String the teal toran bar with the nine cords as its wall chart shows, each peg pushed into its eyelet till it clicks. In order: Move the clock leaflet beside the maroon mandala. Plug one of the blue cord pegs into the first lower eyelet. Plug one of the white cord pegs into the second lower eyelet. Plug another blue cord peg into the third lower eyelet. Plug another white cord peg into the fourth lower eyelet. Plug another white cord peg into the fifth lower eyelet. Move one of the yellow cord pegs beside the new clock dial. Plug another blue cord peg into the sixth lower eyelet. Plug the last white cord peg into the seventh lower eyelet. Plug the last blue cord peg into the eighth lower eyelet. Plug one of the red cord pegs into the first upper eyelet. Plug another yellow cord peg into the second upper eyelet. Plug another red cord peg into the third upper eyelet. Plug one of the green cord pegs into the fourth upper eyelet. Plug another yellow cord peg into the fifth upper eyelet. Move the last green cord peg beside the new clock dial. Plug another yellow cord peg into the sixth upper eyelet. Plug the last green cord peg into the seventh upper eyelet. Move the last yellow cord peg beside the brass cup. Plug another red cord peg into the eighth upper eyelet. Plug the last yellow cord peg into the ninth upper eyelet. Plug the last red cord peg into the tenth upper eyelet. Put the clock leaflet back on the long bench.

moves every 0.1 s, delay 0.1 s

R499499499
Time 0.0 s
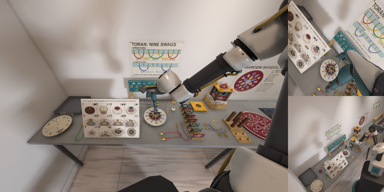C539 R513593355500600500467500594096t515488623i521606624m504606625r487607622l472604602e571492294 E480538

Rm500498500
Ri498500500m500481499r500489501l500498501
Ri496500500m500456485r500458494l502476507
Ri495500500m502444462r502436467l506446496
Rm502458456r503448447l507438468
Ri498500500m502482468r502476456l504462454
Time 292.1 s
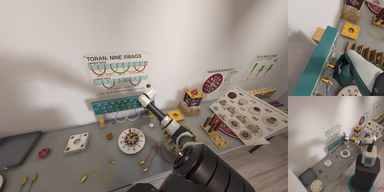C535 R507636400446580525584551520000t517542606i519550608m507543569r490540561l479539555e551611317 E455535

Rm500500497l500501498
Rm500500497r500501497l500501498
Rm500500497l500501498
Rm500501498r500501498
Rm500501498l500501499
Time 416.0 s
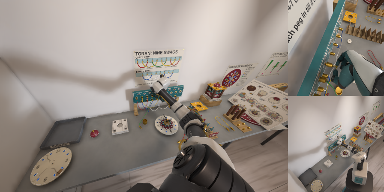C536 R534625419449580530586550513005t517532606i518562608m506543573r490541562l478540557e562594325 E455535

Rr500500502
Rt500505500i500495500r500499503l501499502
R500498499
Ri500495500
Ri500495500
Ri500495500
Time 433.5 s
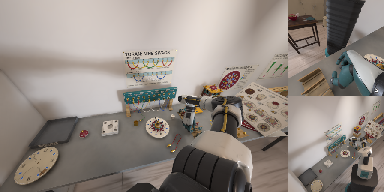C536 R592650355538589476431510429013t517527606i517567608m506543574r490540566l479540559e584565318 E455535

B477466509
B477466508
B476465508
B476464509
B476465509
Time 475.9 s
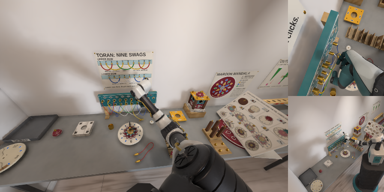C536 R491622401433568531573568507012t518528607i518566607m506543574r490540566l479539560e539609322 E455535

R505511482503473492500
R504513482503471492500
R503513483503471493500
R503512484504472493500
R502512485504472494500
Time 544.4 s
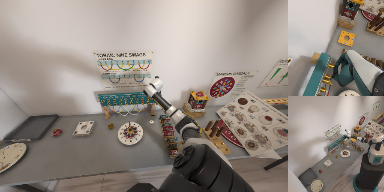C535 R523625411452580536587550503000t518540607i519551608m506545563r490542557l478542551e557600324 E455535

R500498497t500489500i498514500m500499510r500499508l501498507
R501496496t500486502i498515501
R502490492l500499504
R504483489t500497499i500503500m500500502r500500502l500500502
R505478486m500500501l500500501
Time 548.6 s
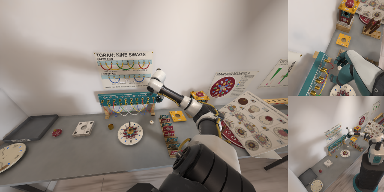C536 R522607402450578537586551508042t515518624i521574625m504576625r488576622l472578609e575581323 E455535

B500499499
B498497495
R500498500 B496493487
B494487479
R502498499 B491482471
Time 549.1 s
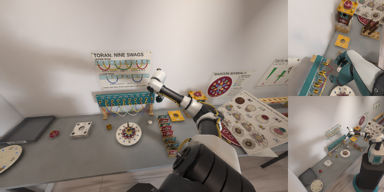C536 R523607402450578537586551508043t515518624i521576625m504576625r488576622l472578609e575581324 E455535

B488478463
B486474456
B484470450
B483467445
B481465441
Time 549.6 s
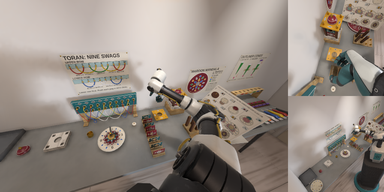C536 R523607402450578537586551508043t515518624i521576625m504576625r488576622l472578609e572581324 E455535

B480464437
B479463435
B479462435
B479462436
B480464438
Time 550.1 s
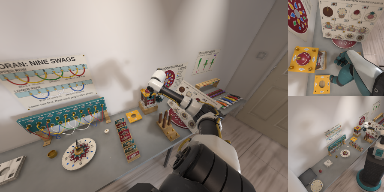C536 R522607402450578537586551508043t515518624i521576625m504576625r488576622l472578609e571581324 E455535

B480465440
B482467444
B484470448
B486473454
B488477461
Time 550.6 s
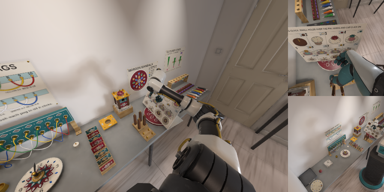C536 R522607402450578537585551508043t515518624i521576625m504577625r488576622l472578609e571581324 E455535

B490481468
B492486476
B495490484
B498495492
hold
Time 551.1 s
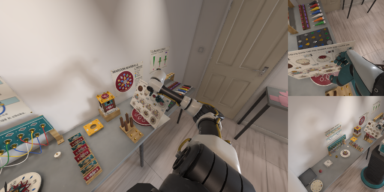C536 R522606402450578537585551508043t515518624i521576625m504577625r488576622l472578609e573581323 E455535

hold
hold
hold
hold
hold
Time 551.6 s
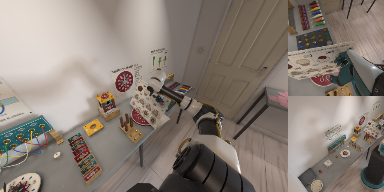C536 R523607402450578537586551508043t515518624i521576625m504577625r488576622l472578609e575581323 E455535

hold
hold
R497488505502497500500
R497477512504494500500
R498468522506490501500
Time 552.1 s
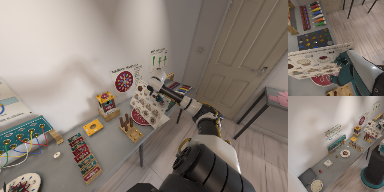C536 R522604403449578537585551511043t515518624i521576625m504577625r488576622l472578609e574581324 E455535

R500465529507488502500
R504466536508487502500
R508470541508486502500
R512479545508486502500
R515488549508487502500
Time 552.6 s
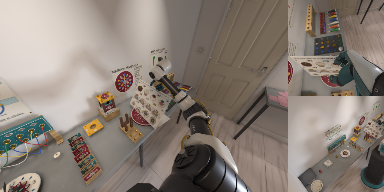C536 R524590419440572534579551533043t515518624i521576625m504577625r488576622l472578609e565583329 E455535

R515500549508488503500
R512509546507490504500
R509514537506492503500
R505513526505495502500
R502508513
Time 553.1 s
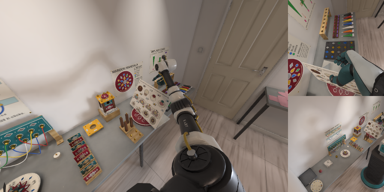C536 R530592440430566528569550552043t515518624i521576625m504577625r488576622l472578609e549580336 E455535

hold
hold
R501498498
hold
hold
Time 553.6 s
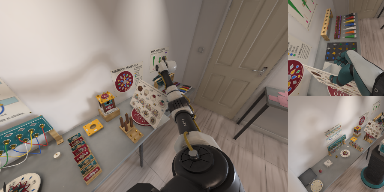C536 R530594443430565529568550554043t515518624i521576625m504577625r488576622l472578609e546579337 E455535

hold
hold
R500498497
R501497496
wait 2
R500498497
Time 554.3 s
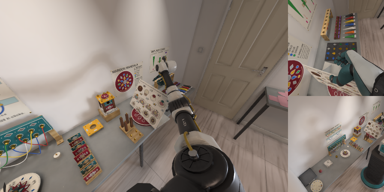C536 R531593442430565529568550554043t515518624i521576625m504577625r488576622l472578609e547579337 E455535

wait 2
R498506493
R496514488501501501500
R495518485501502501500
R495516486
R494514488500501500500
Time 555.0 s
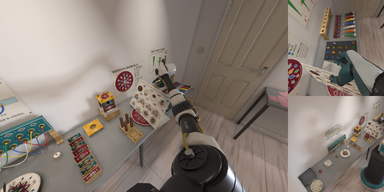C536 R529598439430564531569550553043t515518624i521576625m504577625r488576622l472578609e553584333 E455535

R494513490
R494511492
R495510494
R495508495
R496507495
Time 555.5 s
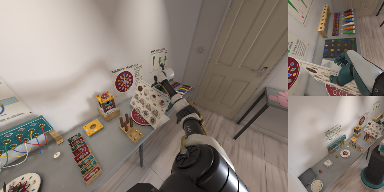C536 R527605436430564532569549552043t515518624i521576625m504577625r488576622l472578609e558587330 E455535

hold
hold
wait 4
R500498499
hold
hold
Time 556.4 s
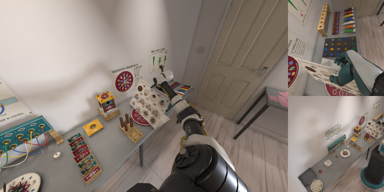C536 R526607435430564531569550552043t515518624i521576625m504577625r488576622l472578609e558588329 E455535

hold
Rt501510501i501496501m499496501
Rt501513500i502491499m499491498
Rt502515499i502491499
Rt502516497i500491498m500491497
Rt502515497i499491498m501492497
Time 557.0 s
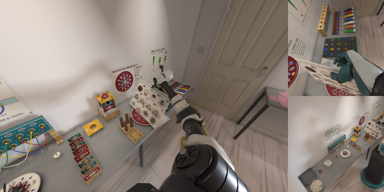C536 R526607435430564531569550552024t516529624i523568625m503569624r488576622l472578609e558588329 E455535

Rt502514497i499491498m501492497
Rt502514496i499491497m501492496
R500499499500501500500t501516494i499492497m500492496
Rt500516494i499492497m500492496
Rt499517493i500492497m500492496
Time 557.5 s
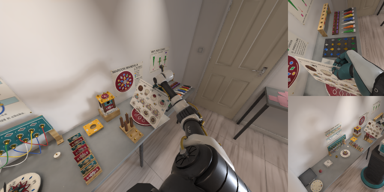C536 R526607436430564532569550552000t519544622i521558622m504558619r488576622l472578609e558588330 E455535

Rt498517493m501492496
hold
Rt498518492
R496498498500498500500
R488494496499496500500
R479489494499493500500
R472482492500491500500
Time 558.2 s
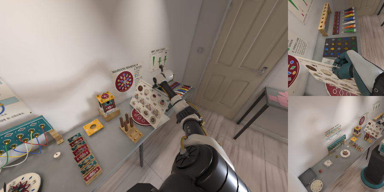C536 R524607435430564530568550553000t518545622i522558622m505558619r488576622l472578609e557589330 E455535

R472478491500491500500
R478475492500493500500
R486471493500495500500
R493467493500496501500
R495462489501495501500
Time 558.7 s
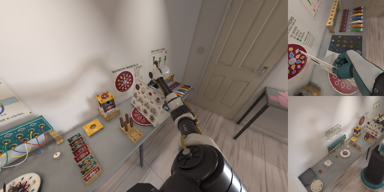C536 R513598432427565521561550561000t517544623i522558622m505558619r488576622l472578609e550588332 E455535

R493461482501492502500
R489461474501488502500
R486462468500485502500
R486465464500483500500
R485468461500483500500
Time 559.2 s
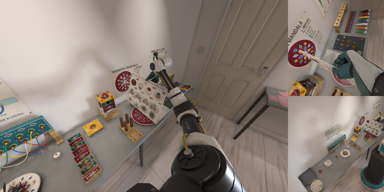C536 R509581423423563511551551570000t517544623i522558622m505558619r488576622l472578609e554582333 E455535

R484474461499483499500
R480480463499483500500
R475485464499482500500
R470488462499480501500
R468489459499478501500
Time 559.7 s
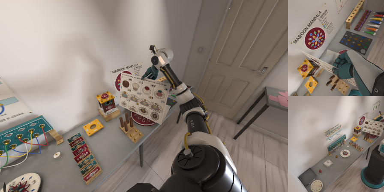C536 R500571406423563489531550581000t517544623i522558622m505558619r488576622l472578609e560577333 E455535

R468489457499477501500
R471489456499477501500
R474489455500477501500
R477490455500477500500m500493497
R481490457501479500500t500517492
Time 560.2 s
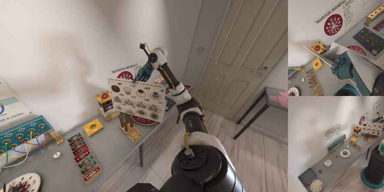C536 R486567385432563463500551586001t516542624i522557622m505559619r488576622l472578609e557578334 E455535

R485492463500482500500t500519492
R489493471499485501500i500495499
R493495480499490501500i500496499
R497497490499495501500
R499498496499498500500
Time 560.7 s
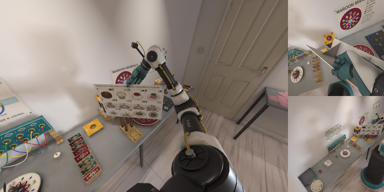C536 R480564370444564447477549584004t516539624i522557622m505558619r488576622l472578609e554579335 E455535

Rt500517493m500492497
Ri499493497
Ri499492497
Rt502513494 B500501504
B500502511
